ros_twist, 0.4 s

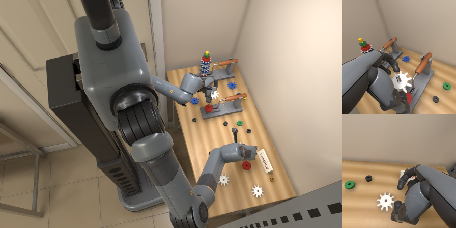R 501 -210 76, 7 45 -89, 89 -43 -15, 14, tips 17 25 107, 26 67 109, 6 44 75, -13 40 67. L 438 50 193, 28 -27 -92, -60 -80 5, 30, tips 18 -15 109, 27 -78 109, 6 -45 63, -14 -42 56. Base. Camera 72 -495 1129, 13 47 -87, 95 -30 -2

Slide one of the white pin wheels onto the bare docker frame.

right_twist: {linear: {x: 0.000, y: 0.000, z: 0.000}, angular: {x: 0.00, y: 0.00, z: 0.00}}
right_gripper: {position: 0.014}
right_thumb: {thumb_x: 0.000, thumb_y: 0.000, thumb_z: 0.000}
right_index: {index_x: 0.000, index_y: 0.000, index_z: 0.000}
right_middle: {middle_x: 0.000, middle_y: 0.000, middle_z: 0.000}
right_ring: {ring_x: 0.000, ring_y: 0.000, ring_z: 0.000}
left_twist: {linear: {x: 0.001, y: 0.006, z: -0.191}, angular: {x: 0.00, y: 0.00, z: 0.00}}
left_gripper: {position: 0.015}
left_thumb: {thumb_x: 0.000, thumb_y: 0.000, thumb_z: 0.000}
left_index: {index_x: 0.000, index_y: 0.000, index_z: 0.000}
left_middle: {middle_x: 0.000, middle_y: 0.000, middle_z: 0.000}
left_ring: {ring_x: 0.000, ring_y: 0.000, ring_z: 0.000}
cmd_vel: {linear: {x: 0.000, y: 0.000}, angular: {z: 0.000}}
